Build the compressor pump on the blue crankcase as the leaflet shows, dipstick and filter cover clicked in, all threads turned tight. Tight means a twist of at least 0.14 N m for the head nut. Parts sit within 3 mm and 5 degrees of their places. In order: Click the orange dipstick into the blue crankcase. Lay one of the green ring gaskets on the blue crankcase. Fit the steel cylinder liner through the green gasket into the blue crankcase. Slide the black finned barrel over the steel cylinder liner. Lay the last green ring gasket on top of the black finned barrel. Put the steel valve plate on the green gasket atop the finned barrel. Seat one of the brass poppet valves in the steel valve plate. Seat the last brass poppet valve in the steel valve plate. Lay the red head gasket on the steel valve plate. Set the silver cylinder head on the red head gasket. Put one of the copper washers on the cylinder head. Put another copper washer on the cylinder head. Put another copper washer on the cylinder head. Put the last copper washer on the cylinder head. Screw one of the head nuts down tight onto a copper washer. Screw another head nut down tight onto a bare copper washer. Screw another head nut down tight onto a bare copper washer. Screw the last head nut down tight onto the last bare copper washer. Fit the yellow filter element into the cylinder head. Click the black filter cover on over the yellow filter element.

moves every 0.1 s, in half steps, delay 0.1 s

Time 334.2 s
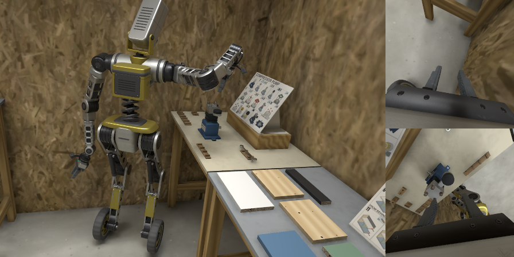C522 R550592624480598505475500403060e527567564 L335766653451586487461492592040e362647665

hold
hold
hold
hold
hold
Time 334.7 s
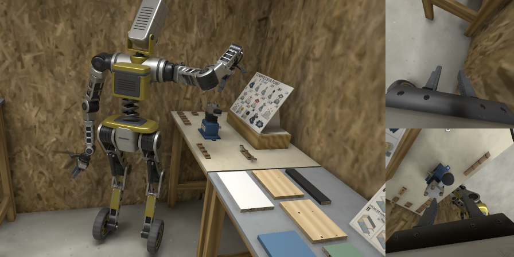C522 R550593624480598506474500403060e526567564 L335766653451586487461492592040e362647665

hold
hold
hold
hold
hold
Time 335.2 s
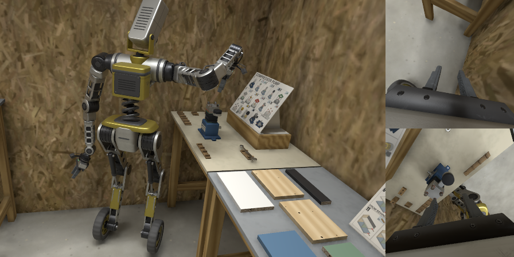C522 R550593624480598506474500403060e526567564 L335766653451586487461492592040e362647665

done
